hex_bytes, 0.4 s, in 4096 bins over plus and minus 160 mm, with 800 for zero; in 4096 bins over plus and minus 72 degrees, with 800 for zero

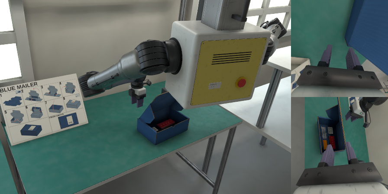R 295 636 1291, -79 61 -8, -51 -57 64, 34. L 3 775 1307, 4 100 -5, 62 -7 -79, 42. Base. Camera 1733, 3 49 87, 100 -7 0

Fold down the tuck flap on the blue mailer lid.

7F783583B8097FF812AB08BA7FC85E8008008008D9800800800
